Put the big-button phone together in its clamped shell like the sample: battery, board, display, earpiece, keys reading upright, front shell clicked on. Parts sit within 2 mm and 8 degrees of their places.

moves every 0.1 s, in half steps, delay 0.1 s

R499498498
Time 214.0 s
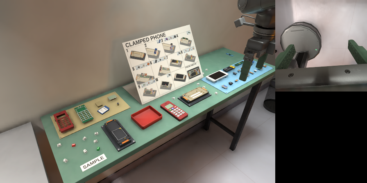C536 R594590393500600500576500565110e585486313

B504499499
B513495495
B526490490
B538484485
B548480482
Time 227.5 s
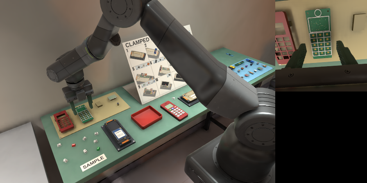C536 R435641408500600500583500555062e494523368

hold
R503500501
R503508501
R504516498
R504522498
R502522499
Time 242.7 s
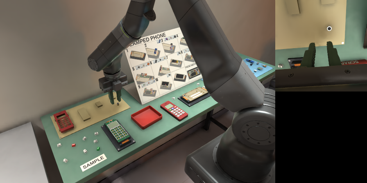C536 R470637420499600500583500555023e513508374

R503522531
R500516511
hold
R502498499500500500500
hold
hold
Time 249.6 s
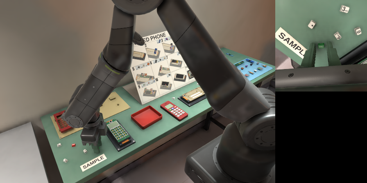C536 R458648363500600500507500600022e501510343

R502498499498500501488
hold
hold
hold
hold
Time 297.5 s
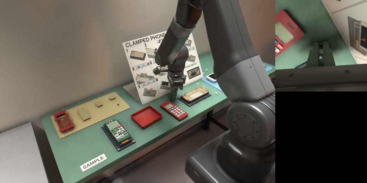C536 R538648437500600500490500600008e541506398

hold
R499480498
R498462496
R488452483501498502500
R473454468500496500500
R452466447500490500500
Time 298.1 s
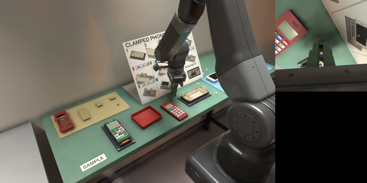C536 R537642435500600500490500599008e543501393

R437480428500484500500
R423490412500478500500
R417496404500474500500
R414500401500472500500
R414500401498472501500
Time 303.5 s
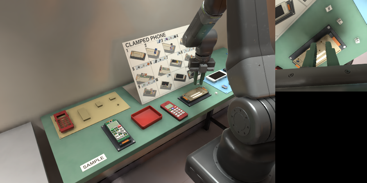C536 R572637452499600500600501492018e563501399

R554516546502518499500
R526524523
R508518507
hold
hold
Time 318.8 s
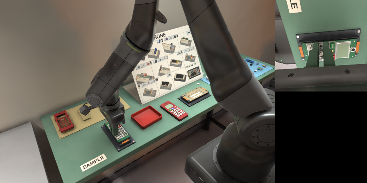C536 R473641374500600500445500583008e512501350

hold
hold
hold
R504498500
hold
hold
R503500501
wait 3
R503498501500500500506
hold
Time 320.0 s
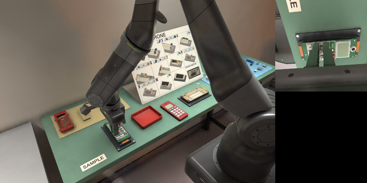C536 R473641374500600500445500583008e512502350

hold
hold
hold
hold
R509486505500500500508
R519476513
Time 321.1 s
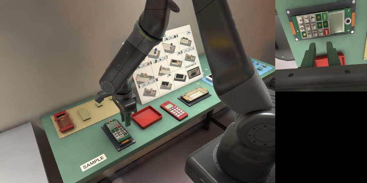C536 R486637386500600500451500587022e520498357

R597498590500550500500
R596498591500554500500
R596500591502554499500
R596500591502554499500
R596500591502554499500
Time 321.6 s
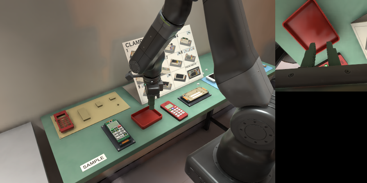C536 R512637410499600500494500600022e532496373

R596498591501554497500
R596498591501554497500
R596500591502556499500
R596500591500556500500
R596498591500554500500
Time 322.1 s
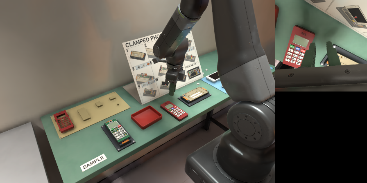C536 R537637434500600500543500590022e545498388

R594498592501552497500
R596500591501548497500
R593500590502542499500
R584502580502530499500
R572506566502518499500
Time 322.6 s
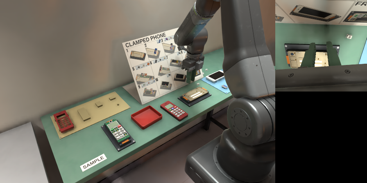C536 R563637457499600500578501562022e560504403

R546518543
R522524521
R507518506
hold
hold
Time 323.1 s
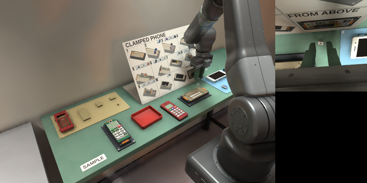C536 R575641468500600500583500556022e566510411

hold
R499498498500502500500
hold
R500504496500510500500
R503516492500524500500
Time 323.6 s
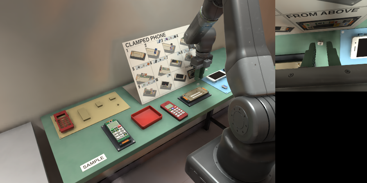C536 R575642468500600500584500555022e566510411

R503526492500532500500
R502528495500526500500
R500522496500516500500
R501514497
R501504497500502500488
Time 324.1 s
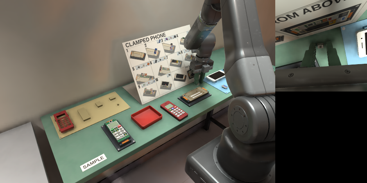C536 R575648467500600500593500536022e565513414

hold
R499498498
hold
hold
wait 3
R498498495
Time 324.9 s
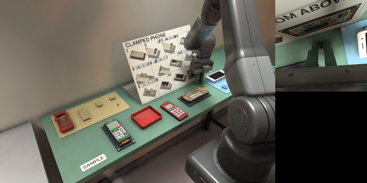C536 R575648467500600500593500536011e565514415

hold
hold
hold
R498480496
R495460494502498499500
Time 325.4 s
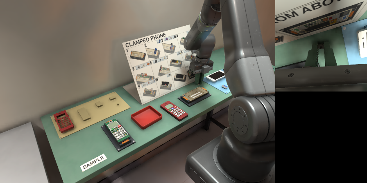C536 R575648466500600500593500536011e565513415

R484450483502494499500
R470452467500486500500
R451466445500468500500
R431480426500450500500
R419490413500426500500
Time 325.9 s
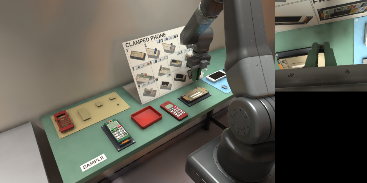C536 R567638458500600500586500552011e562505405

R416496411500406500500
R418500410500396500500
R421500413500394500500
R422498414498392501500
R420498415498392501500
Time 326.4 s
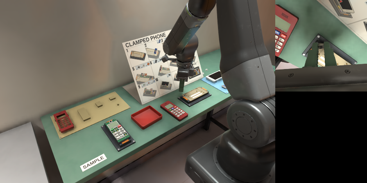C536 R544637435500600501513499599011e550498391

R420498415500394500500
R422498414500394500500
R422498414498394501500
R420500415498394501500
R420500415498392501500
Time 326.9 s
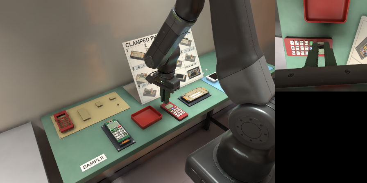C536 R522637413501600500424500565011e538495377

R420500415498392501500
R419498413499394503500
R417498412499396503500
R413498410499408503500
R411500409500426500500
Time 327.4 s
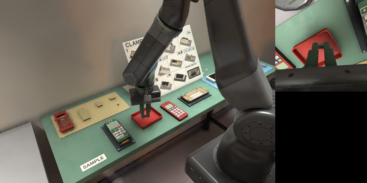C536 R500637390500600500404500473011e527495362

R421504417500452500500
R437508432498476501500
R462516460498492501500
R482518484
R497512497
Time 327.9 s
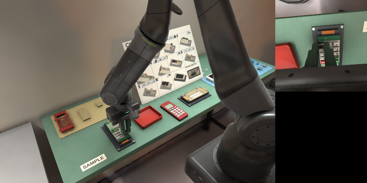C536 R484640373501600501417501444011e518498350

R501504502499500503500
R503500501
hold
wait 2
R503498503
hold
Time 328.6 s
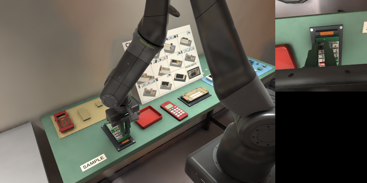C536 R483641373500600500417500444011e516499350

R503500503
R503500501
hold
hold
hold
R502498499500500500506
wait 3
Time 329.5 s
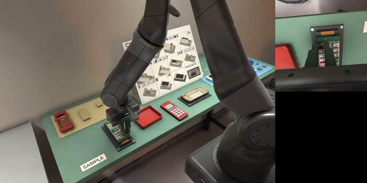C536 R483641374500600500417500444016e516499350

hold
hold
R507488506
R518478516
R541480538500504500500
R562488560500506500500
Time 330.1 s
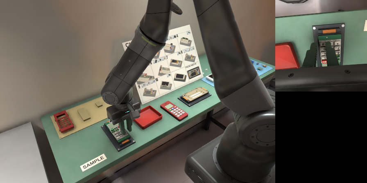C536 R485638375500600500417500444017e519497351

R577494579498512501500
R590498589497518499500
R594500592498526496500
R594500592498534496500
R594500592497538499500
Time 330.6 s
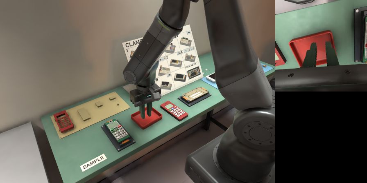C536 R506637395500600498410500457017e529495364

R592498592497542499500
R592498592497542497500
R594500592497542497500
R592500592497544499500
R592500592497544499500
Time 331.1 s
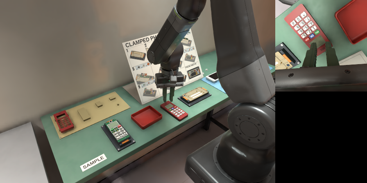C536 R531637419500600494400499493017e541496382

R591498591497544499500
R591498591496542500500
R590498593496542500500
R590500593496544500500
R589500591497544499500
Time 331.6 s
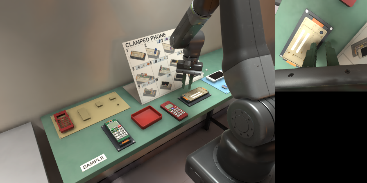C536 R556637443496599490405499532017e556501398

R589500591498542501500
R589498591498542501500
R591498591496542502500
R589498590496542502500
R587498590499540503500
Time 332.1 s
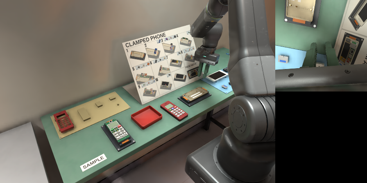C536 R580637468490599489425500567017e572511412

R580498589499534503500
R570498587499526503500
R545498581500518500500
R517500571502512499500
R487504563500508500500
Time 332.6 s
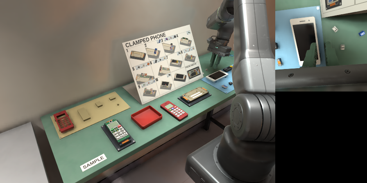C536 R600637492485598491447500585017e585525425

R468512556500506500500
R473524536
R486530517502502499500
R497520503
hold
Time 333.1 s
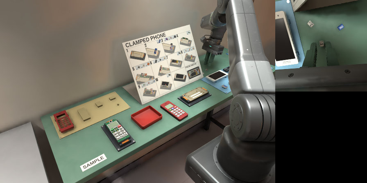C536 R596642504485598491452501588017e582537432

hold
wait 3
R498498496
R498498495
hold
hold
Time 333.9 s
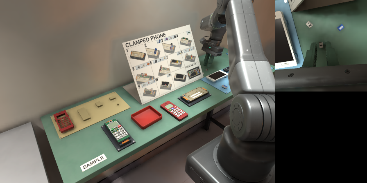C536 R596643504485599492452500588017e582537432

hold
R499506498
R499516498
R498520496
R498518496
R498512496
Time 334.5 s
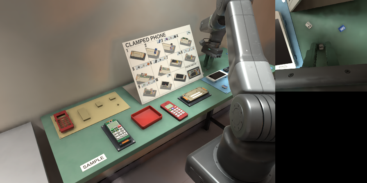C536 R596646504485599491452500588017e582538433

R499506498
R501502497
hold
R499498498500500500491
hold
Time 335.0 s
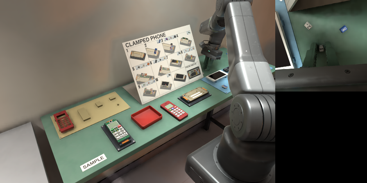C536 R596648504485599492452500588017e582539434

hold
hold
hold
R501498497500500500497
hold
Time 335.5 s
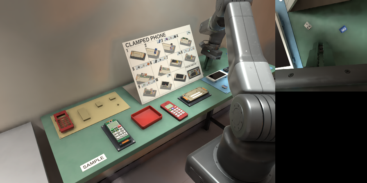C536 R596648504485599491452500588008e582540434

hold
hold
hold
R498478496
R501458493
R511444482
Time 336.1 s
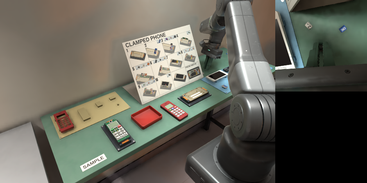C536 R596645504485598491452500588007e582539433

R520448467
R524466450
R518484437
R491496427500498500500
R461498419
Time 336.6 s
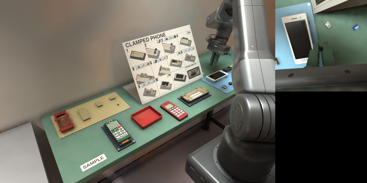C536 R600637492485599492452500588007e584527426

R431498415
R414498411500498500500
R404498409
R403498410500498500500
R403498410
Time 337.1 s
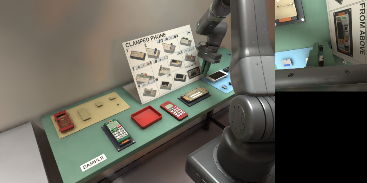C536 R579637470485599492450500587007e574512414

R403498410498498501500
R403498410
R403498410500496500500
R403498410
R403498410
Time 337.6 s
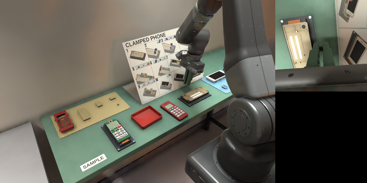C536 R552637447486599491448500586007e560502401

R403498412499498503500
R403498412
R403498412
R403498410500498500500
R403498410
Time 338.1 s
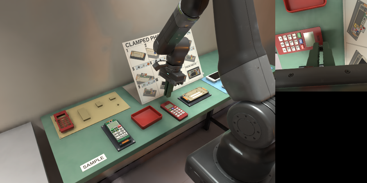C536 R526637424486599491447500585007e545497387

R403498410498498501500
R402498413499498503500
R402498413499496503500
R403500412
R403500412
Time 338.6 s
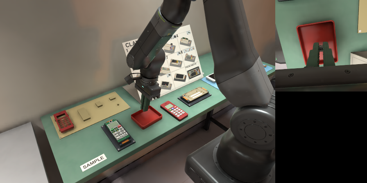C536 R499637400486599491445500584007e531496372

R402498413
R402498415
R416502426
R434506440
R460512465
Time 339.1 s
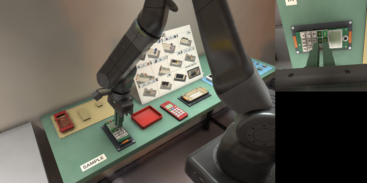C536 R474637379486599491445500583007e520498357

R481516487
R497512497500498500500
R500504500
hold
hold
hold
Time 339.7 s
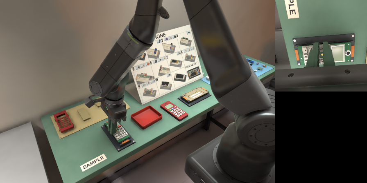C536 R470640376486599491444500583007e515501355

hold
R503498501
R505498502
hold
R503500501
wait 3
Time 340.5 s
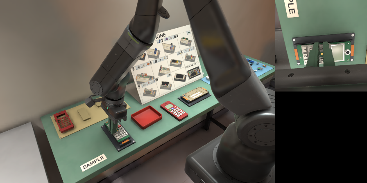C536 R470640376486599491444500583007e515501355

hold
hold
R502498499500500500507
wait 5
R510486507500500500509
R521476517500502500500
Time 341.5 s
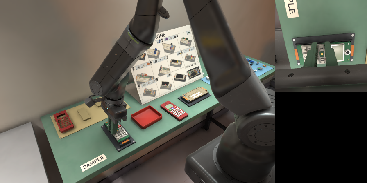C536 R470640376486599491444500583014e515501355

R549480540500506500500
R574492563502514499500
R593498581503526497500
R603498587503540492500
R607500592503554488500
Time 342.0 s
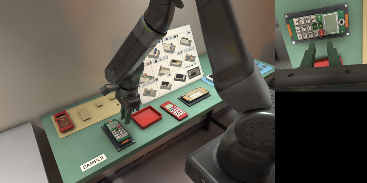C536 R485637389486599493454500589023e524497361

R607500592504568485500
R607500592503576483500
R609500591503580481500
R609500591501582482500
R608498589496582482500
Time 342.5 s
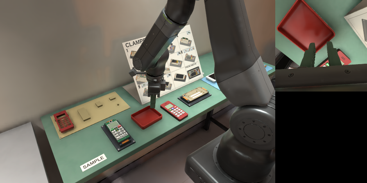C536 R514637412497600499513501599023e534496375

R609498587493582484500
R607500586491582484500
R607500586489582485500
R605498587488582488500
R604498585486582489500
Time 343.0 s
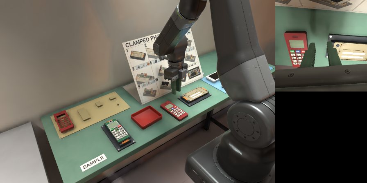C536 R543637435507599489578501563023e546500393

R601498584485580491500
R599498583484580494500
R599498583484580498500
R597498584483580501500
R595498584484578503500
